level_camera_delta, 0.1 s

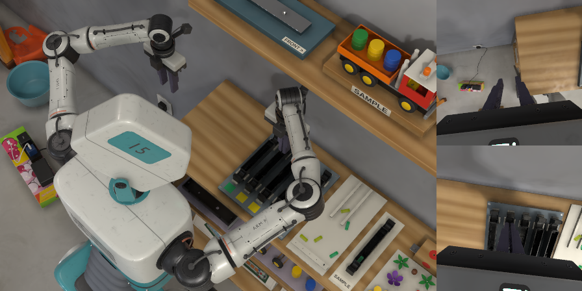R 162 1674 964, 2 100 0, 74 -1 -68, 4. L -185 1602 1151, 0 100 0, 74 0 -68, 35. Base. Camera 1734, -2 86 50, 100 2 0

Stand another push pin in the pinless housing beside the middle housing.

R502509501500500500502 L500500500 B500500500
